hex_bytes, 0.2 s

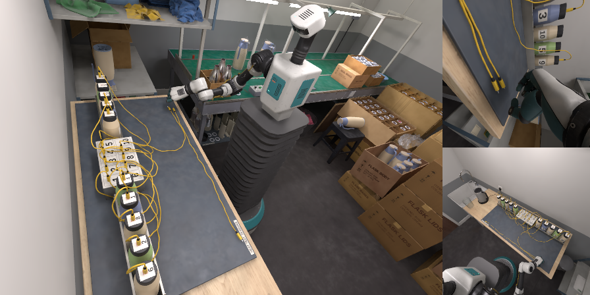R -137 806 1187, -40 77 51, -79 0 -61, 9, tips 18 30 107, 18 64 108, 6 44 74, -10 40 66, -21 39 60. Base. Camera 870, 15 68 71, 98 -21 0

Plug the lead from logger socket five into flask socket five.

85986383A76E804752E7C800800800800800800800800800800800800800800800800800800
